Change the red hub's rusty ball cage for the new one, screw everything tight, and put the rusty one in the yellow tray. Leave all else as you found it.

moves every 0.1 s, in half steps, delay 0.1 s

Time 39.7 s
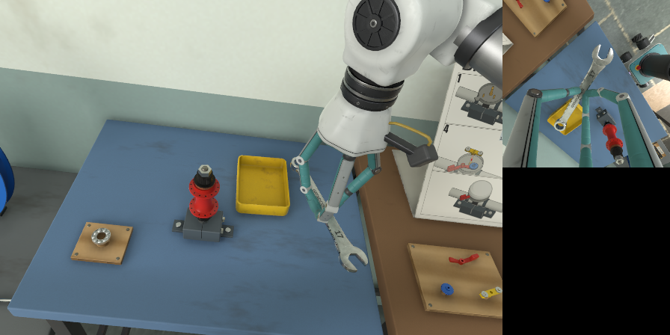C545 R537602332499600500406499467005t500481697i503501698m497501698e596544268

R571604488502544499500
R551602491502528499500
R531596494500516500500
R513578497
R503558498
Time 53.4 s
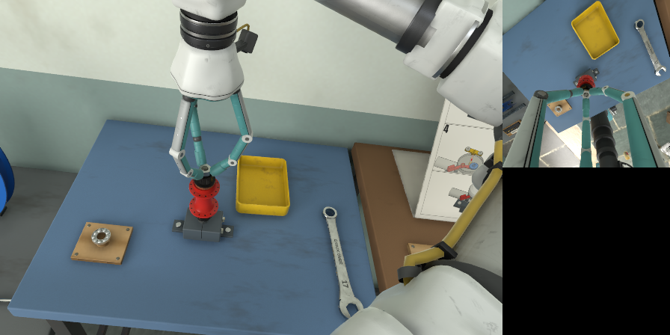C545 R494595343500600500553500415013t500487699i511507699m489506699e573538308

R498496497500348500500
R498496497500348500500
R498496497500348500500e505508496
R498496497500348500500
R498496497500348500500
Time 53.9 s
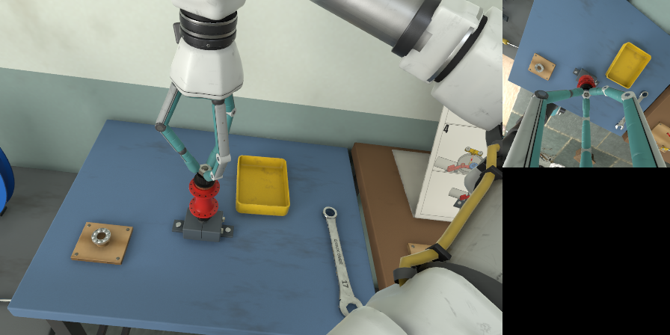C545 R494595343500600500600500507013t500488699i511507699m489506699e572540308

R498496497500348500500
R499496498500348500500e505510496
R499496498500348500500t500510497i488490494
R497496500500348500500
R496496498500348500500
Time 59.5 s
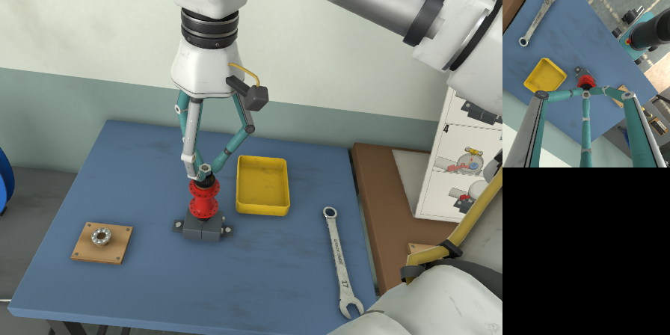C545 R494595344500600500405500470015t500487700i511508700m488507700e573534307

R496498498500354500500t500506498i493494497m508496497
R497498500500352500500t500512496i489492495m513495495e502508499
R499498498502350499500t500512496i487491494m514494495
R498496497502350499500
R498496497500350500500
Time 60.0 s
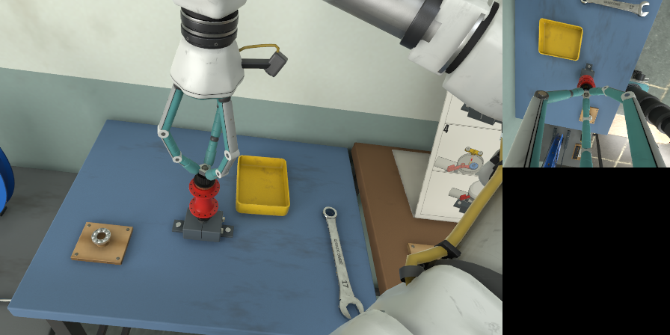C545 R494595344500600500477500403013t500488699i511507699m489506699e573535307

R498496497500350500500i488490495
R498496497500350500500
R498496497500352500500e502508499
R498496497500352500500
R498496497500352500500
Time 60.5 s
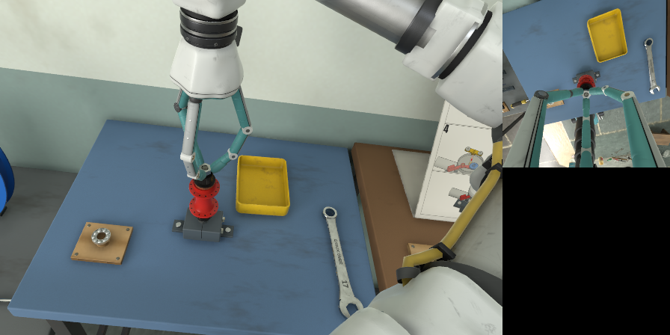C545 R494595343500600500574500433013t500487699i511506699m489506699e573538308

R498498497500350500500
R499498498500350500500e503510498
R497496500500350500500
R497496500500350500500
R496496498500350500500
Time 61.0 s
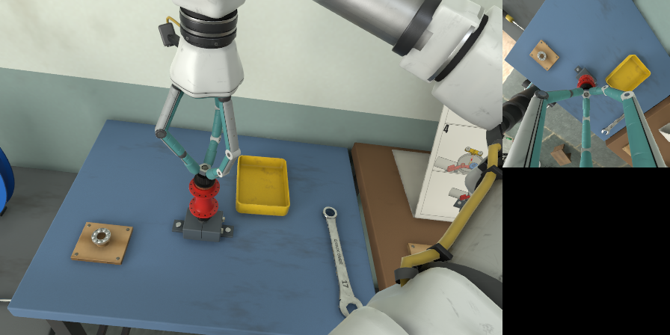C545 R494595343500600500595500531013t500487699i511506699m490506699e572540308

R496498498500350500500
R498498497500350500500e505508496
R498496497500352500500
R498496497500352500500
R496496498500350500500
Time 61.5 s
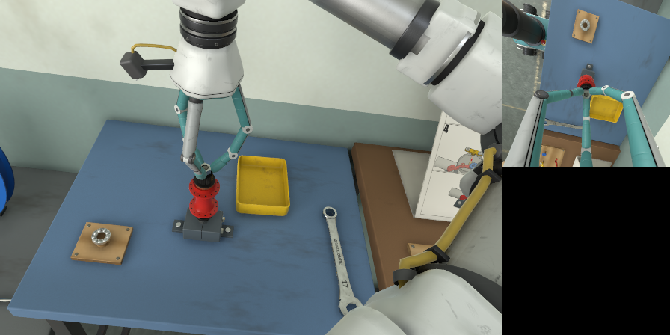C545 R494595343500600500529500596013t500488699i511506699m489506699e572541309

R496498498500354500500e503508498
R496498498500374500500
R498496497500402500500
R498496497500438500500
hold
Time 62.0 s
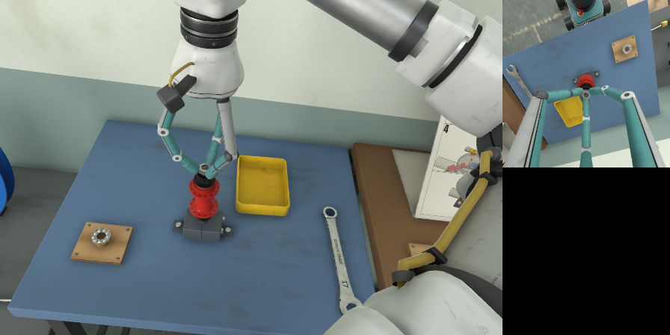C545 R494595344500600500435500576013t500487699i511506699m489506699e572543309

hold
hold
hold
R496498498500506500500t500507498i490493496m509494497
R496498498500516500500t500502499i497498499m503498499
R498498497500538500500t500499500i501500500m499500500
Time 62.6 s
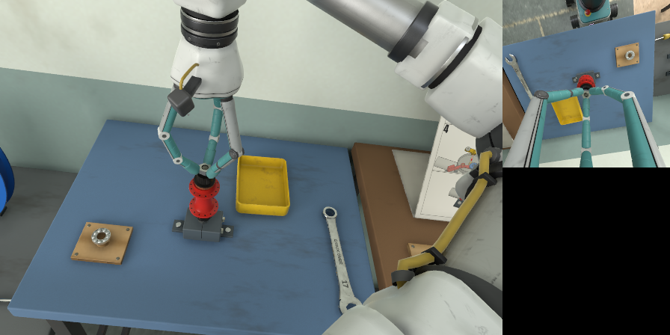C545 R494595344500600500429500570013t500487699i511506699m489506699e572543309

R498498497500564500500t500499500i501501500m499501500
R498498497500596500500t500499500i502501500m499501500
R499498498500622500500t500498500i502502500m498501500e505492494
R499498498500638500500t500496500i503502500m497501500
R499496498500646500500m497501499
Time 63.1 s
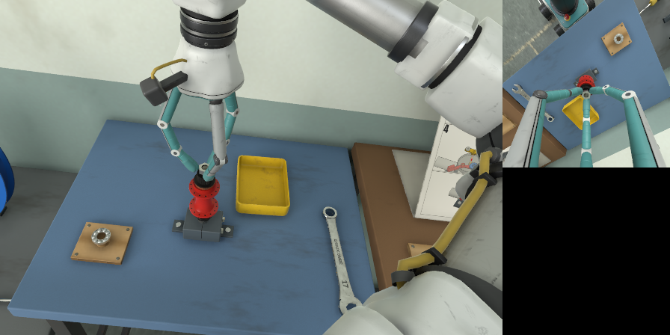C545 R493595343500600500471500596018t500485699i513507699m487508700e572543309

R498498497500648500500i502501500
R499498498500650500500m499501500e505494494
R497498500500650500500i501501500
R499496498500650500500t500499500
R498498497500650500500e505492494
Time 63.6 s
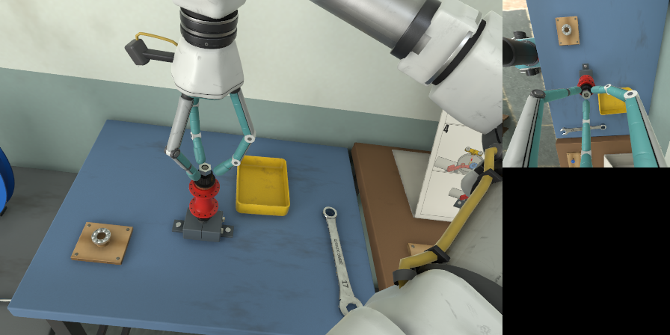C545 R494595344500600500568500573025t500482699i516509700m484510699e572541309

R498498497500650500500
R498498497500650500500
R496496498500650500500e505490494
R499498498500648500500
R499498498500648500500
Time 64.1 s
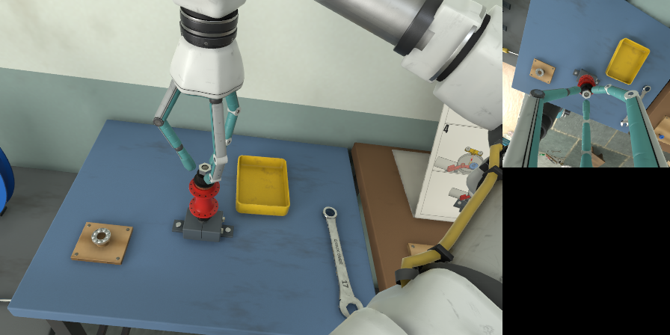C545 R493595343500600500597500476026t500481699i516510700m484510699e573539308

R499498498500650500500
R498498497500650500500e505492494
R496498498499650498500
R496498498499648498500
R497496500500650500500e505490494
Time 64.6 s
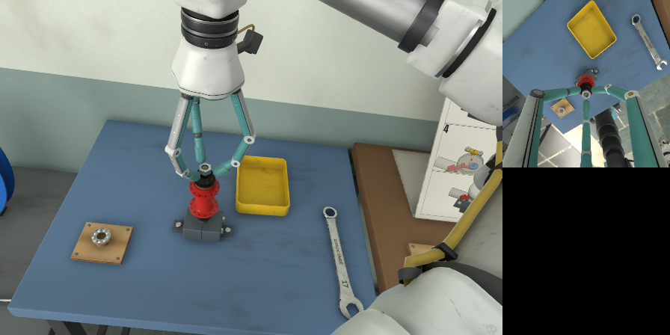C545 R494595343500600500527500404026t500481699i516510700m484510699e573537307

R499498498502650499500
R499496498502650499500
R498498497500648500500
R496498498500648500500e502486493
R499498498500646500500
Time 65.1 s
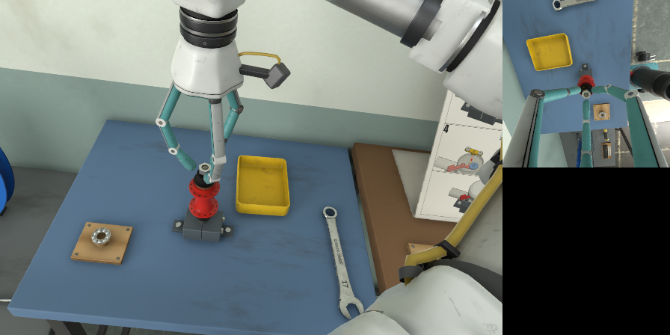C545 R493595344500600500429500430026t500481699i516510700m484510699e573535307

R499496498500626500500
R498498497500600500500
R499498498500562500500
hold
R498498497
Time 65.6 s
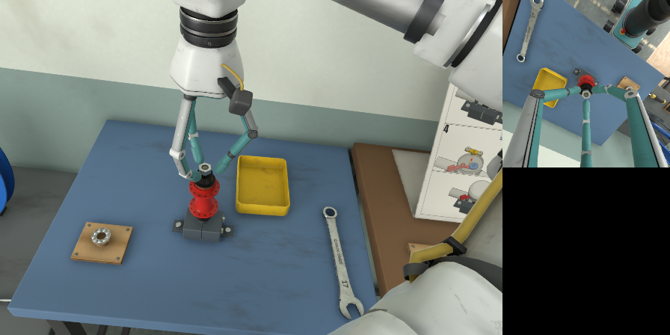C545 R494595344500600500400500505026t500481699i516510700m484510699e573533306

hold
hold
hold
R496498498500494500500t500504500i496497500m504497500
R496496498500484500500
R496496498500462500500t500504500i496497500m504497500
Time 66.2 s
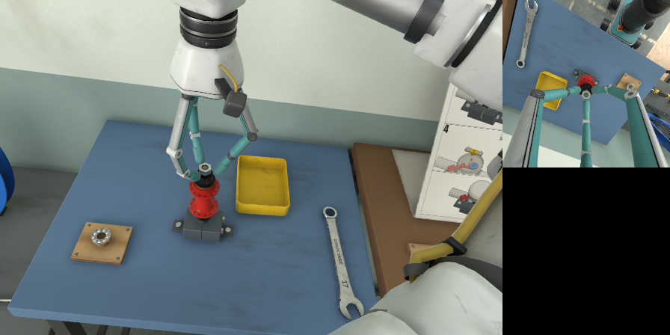C545 R493595343500600500400500509024t500481699i516509700m484509699e573533306

R499496498500436500500t500504500i495497500m504498500
R499498498500404500500t500505500m504498500
R499498498500378500500t500499500i499500500m505498500e502506499
R499498498500362500500t500503499i495496498m505498498
R498498497500354500500t500507497i490492495m510495495
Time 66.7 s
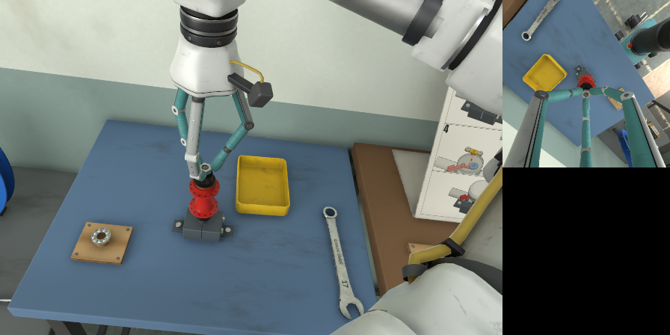C545 R493595343500600500408500461015t500486700i511507700m488506700e573534307

R498498497500352500500t500510496i488490494m512495494
R499498498500350500500i487490494m513495495
R499496498502350499500t500510497i487490494m514494495e504514499
R499496498502350499500
R498496497500350500500e502506499
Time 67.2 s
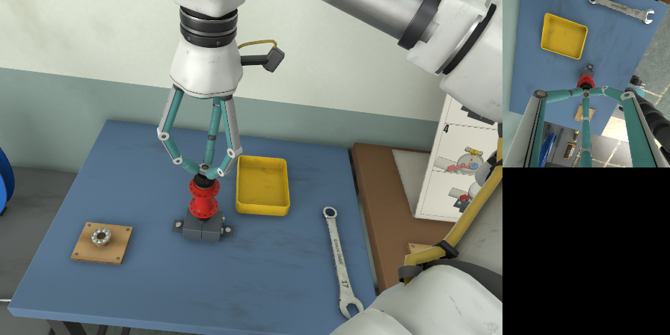C545 R493595343500600499477499403013t500487698i510507699m489505699e573536308

R497496500500350500500i487489494
R497496500500350500500
R496498498501350502500
R496496498500350500500
R496496498500350500500e502508499
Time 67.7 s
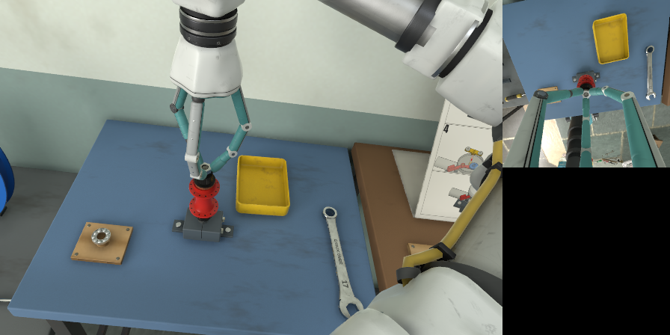C545 R494595343500600500581500441013t500487699i510507699m489506699e572538308

R496496498500350500500
R496496498500350500500
R496498498500350500500m515494495
R496496498500350500500
R496496498500350500500e505508496
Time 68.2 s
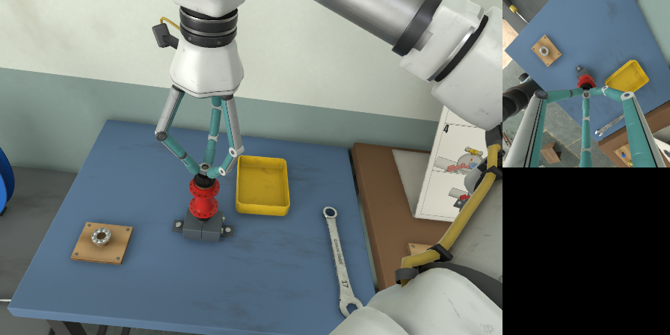C545 R494595344500600500591500542013t500487699i510507699m489506699e572540309

R496496498500350500500
R496496498500350500500
R496496498500352500500
R496498498500352500500e503508498
R496498498500354500500
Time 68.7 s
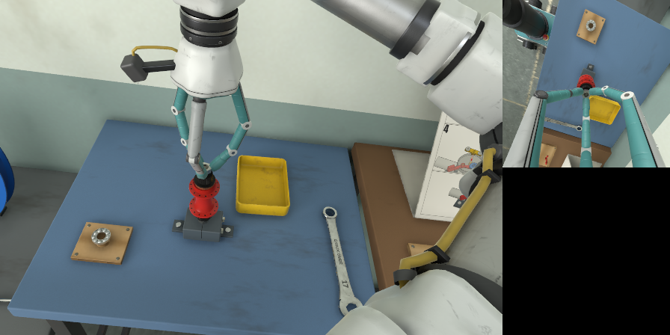C545 R494594344500600500508500600013t500487699i510507699m489506699e572542309

R498496497500374500500
R498496497500400500500
R498498497499438498500
Ri487488494m515495494
hold
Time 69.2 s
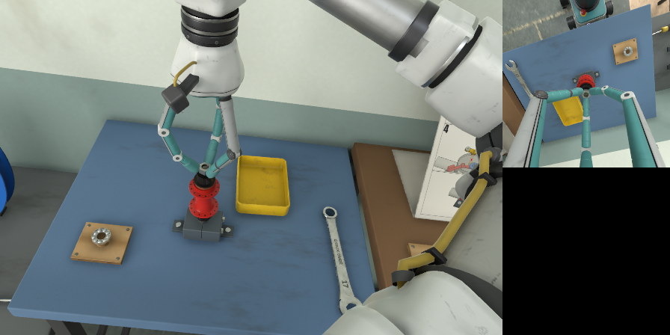C545 R494594344500600500435500576012t500487699i511506699m490506699e572543309

R498498497500498500500
hold
hold
R496496495500506500500t500505499i493495498m507497498
R496496495500516500500t500499500i499500500m500499500
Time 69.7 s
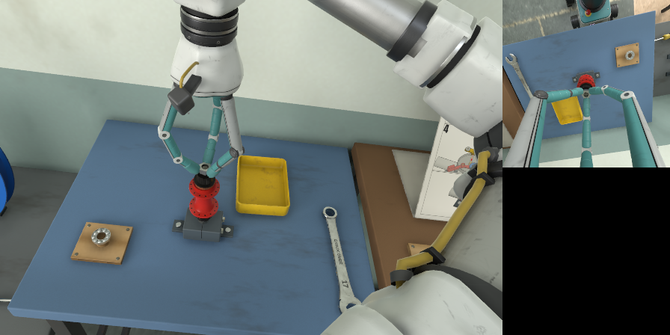C545 R494594344500600500429500570012t500487699i511505699m490507699e572543309

R496496495500538500500i501500500m499500500
R498498497500564500500t500498500i502501500m499501500
R498498497500596500500t500498500m499501500e505494494
R499498498500622500500t500497500i503502500m499501500
R499498498500638500500t500497500i503502500m497501499
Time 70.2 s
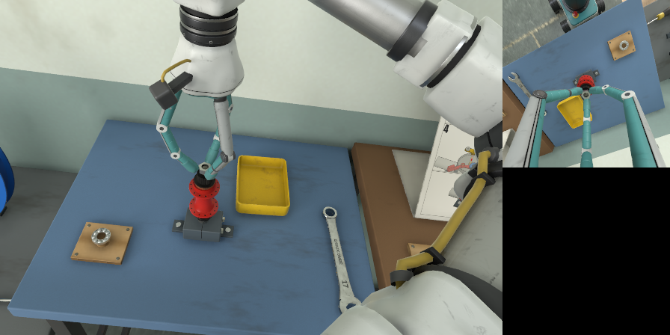C545 R493594343500600500454500589018t500484699i513507700m488509700e572543309

R499498498500646500500t500499500
R499498498500648500500e505492494
R496498498500648500500t500499500i501501500m498500500
R496498498500648500500
R498496497500648500500
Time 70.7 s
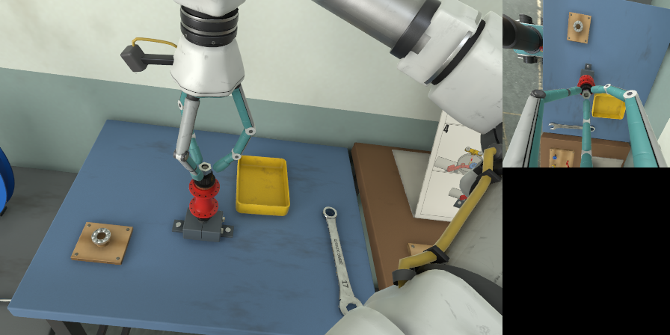C545 R494594344500600500541500591023t500482699i516509700m485510699e572541309

R499498498500650500500e507492492
R499498498500650500500
R499498498500648500500
R498498497502648499500
R499498498500648500500e502486493
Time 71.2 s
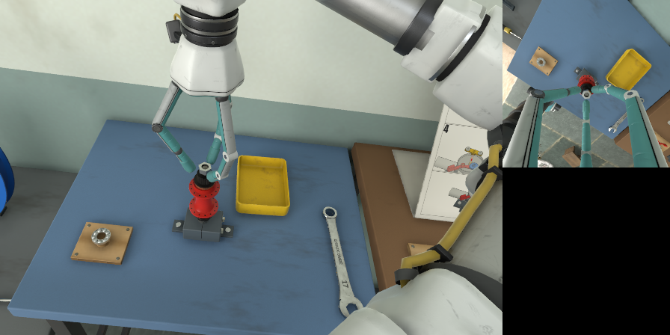C545 R493594343500600500600500499025t500481699i517509700m484509699e573539308

R498498497500650500500
R499496498500650500500
R498498497500648500500
R497498500500648500500
R496498498500648500500e502490496
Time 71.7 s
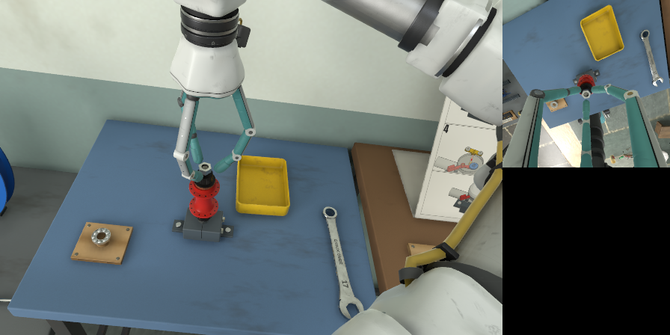C545 R494594343500600500548500412025t500481699i517509700m484509699e573537307

R496496498500648500500
R498496497500648500500
R499498498500648500500
R499498498500650500500e505492494
R499498498500650500500
